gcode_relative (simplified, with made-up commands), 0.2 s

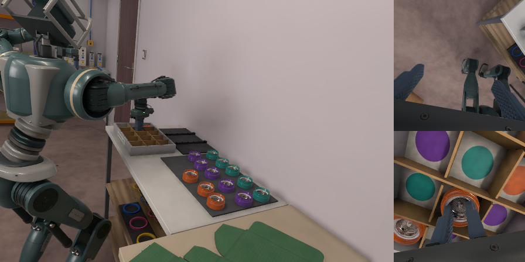R 504 -82 38, 0 0 -100, -100 -1 0, 21. L 358 302 301, 0 0 -100, 0 -100 0, 110. Base. Camera -597 -900 499, 88 37 -30, 43 -89 15

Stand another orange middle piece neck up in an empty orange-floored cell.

T1 G91 G1 X0.5 Y-0.3 Z12.9 A0.0 B0.0 C0.0 S20.9
